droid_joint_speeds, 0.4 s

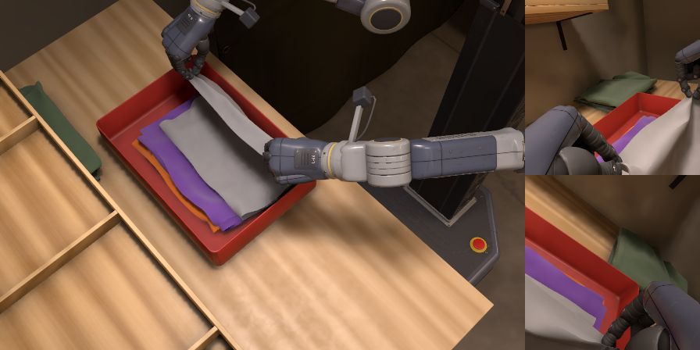R joints 33 1 11 104 24 -74 -38, 399 -393 148, 5 -1 -100, 99 -10 5, 0, tips 15 38 123, 17 52 124, 6 45 63, -10 43 56, -22 42 51. L joints -5 6 -29 89 42 -43 -11, 407 -137 167, -9 -57 -81, -79 54 -30, 0, tips 12 -48 124, 16 -58 127, 6 -45 62, -10 -43 56, -22 -42 51. Torso joints 712. Base. Camera 759 272 1079, -29 -37 -88, -74 67 -4

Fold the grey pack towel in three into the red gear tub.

[-0.10, 0.22, -0.08, -0.35, -0.14, 0.14, 0.12, 1.00, 0.000, 0.000, 0.000, 0.000, 0.000, 0.000, 0.000, 0.000, 0.000, 0.000, 0.000, 0.000, 0.000, 0.000, 0.000, -0.03, 0.29, 0.01, -0.38, 0.12, 0.09, -0.08, 1.00, -0.002, 0.002, 0.004, 0.000, 0.000, 0.000, 0.000, 0.000, 0.000, 0.000, 0.000, 0.000, 0.000, 0.000, 0.000, 0.000, 0.000, 0.000, 0.000]
